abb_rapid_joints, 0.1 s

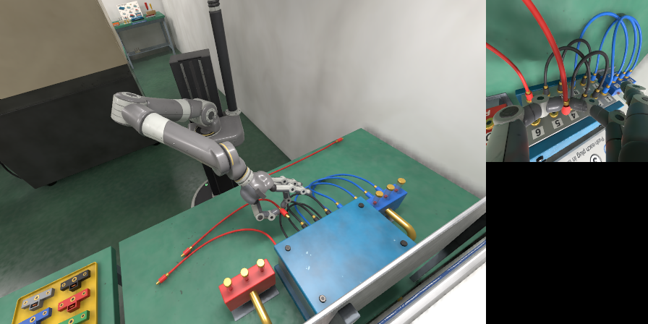R joints 47 57 83 107 -59 44 -70, 638 237 157, 26 56 -79, -34 82 47, 9, tips 0 -18 158, 30 103 172, 0 14 161, -30 103 172. Torso joints 682. Base. Camera 1047 119 811, -72 3 -70, 16 98 -12
MoveAbsJ [46.5,56.5,82.8,106.8,-59.0,44.2,-70.1], vmax, fine, tool0;
g_MoveTo 8.7;
Set_thumb [0.0,-18.3,158.3];
Set_index [30.3,102.6,172.1];
Set_middle [0.0,13.7,160.8];
Set_ring [-30.3,102.8,172.5];
Set_torso [682.4];
Set_base [0.0,0.0,0.0];

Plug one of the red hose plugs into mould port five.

MoveAbsJ [44.2,58.0,79.3,104.7,-59.6,40.3,-66.4], vmax, fine, tool0;
g_MoveTo 0.0;
Set_thumb [0.0,-2.8,148.8];
Set_index [30.3,100.6,173.5];
Set_middle [0.0,-10.8,144.3];
Set_ring [-30.3,100.5,173.4];
Set_base [0.1,0.0,0.0];
